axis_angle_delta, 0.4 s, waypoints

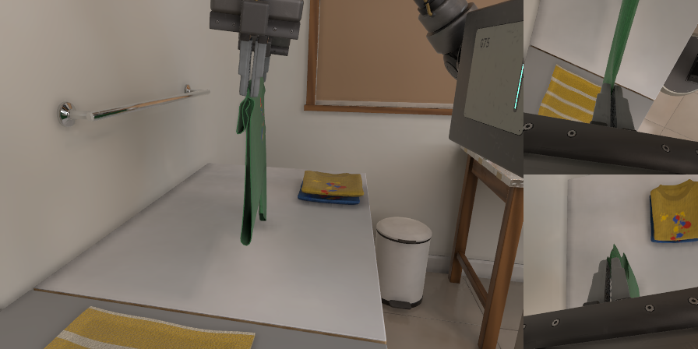R 562 -226 350, 14 -52 -84, -99 -7 -12, 4. L 539 172 350, 13 -23 -96, -99 -6 -11, 4. Camera 471 714 384, 9 -95 -29, -100 -9 1

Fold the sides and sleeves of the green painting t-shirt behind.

right position: -2.5 0.0 0.6; rotation: 0.01 -0.11 -0.99 8.0; gripper: 0.3
left position: 3.0 0.0 0.7; rotation: 0.00 -0.13 -0.99 8.3; gripper: 0.3
